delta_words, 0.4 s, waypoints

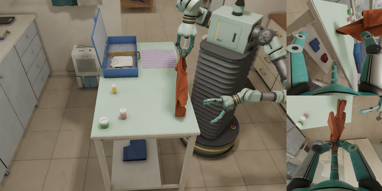R 193 595 984, -10 96 -26, 80 -7 -60, 1, tips 0 -6 148, 8 7 148, -7 5 148. L 382 969 978, -93 37 -7, -36 -92 -17, 142, tips 0 81 147, 70 -40 147, -70 -40 147. Base. Camera 1855, 0 66 75, 100 1 0

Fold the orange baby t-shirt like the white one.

R right 2 up 8 away 2 tipaway 0 open 28t500525484i472482477m529482476 L away 1 tipaway 0t500500499i500500500m499499500 B500500500
